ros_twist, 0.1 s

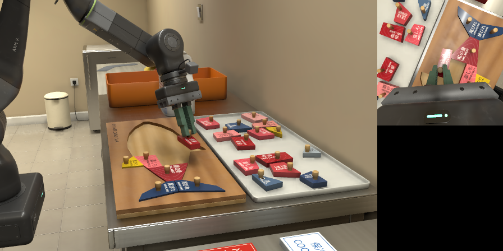R 568 -62 95, 18 -32 -93, -87 -49 0, 12. Base. Camera 372 -1033 417, 19 94 -30, 98 -20 -2

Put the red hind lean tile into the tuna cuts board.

twist: {linear: {x: -0.173, y: 0.038, z: -0.071}, angular: {x: 0.00, y: 0.01, z: -0.34}}
gripper: {position: 0.000}
cmd_vel: {linear: {x: 0.000, y: 0.000}, angular: {z: 0.00}}
